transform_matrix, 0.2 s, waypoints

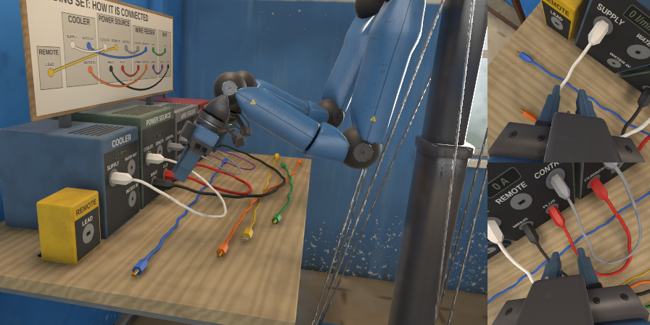R 531 14 159, 46 -19 -87, -39 -92 0, 30. L 522 290 162, 45 19 -87, 41 -91 1, 30. Base. Camera 233 1119 427, 16 -95 -26, -98 -18 5
right matrix: 0.800 -0.390 0.457 0.531 -0.340 -0.921 -0.190 0.014 0.495 -0.003 -0.869 0.159; gripper: 0.030
left matrix: 0.789 0.414 0.454 0.522 0.366 -0.910 0.194 0.290 0.494 0.013 -0.869 0.162; gripper: 0.030
base: 0.000 0.000 0.000

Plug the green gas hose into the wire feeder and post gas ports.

right matrix: 0.753 -0.499 0.429 0.503 -0.431 -0.867 -0.252 -0.017 0.498 0.005 -0.867 0.148
left matrix: 0.738 0.522 0.427 0.493 0.455 -0.853 0.255 0.285 0.497 0.006 -0.868 0.152
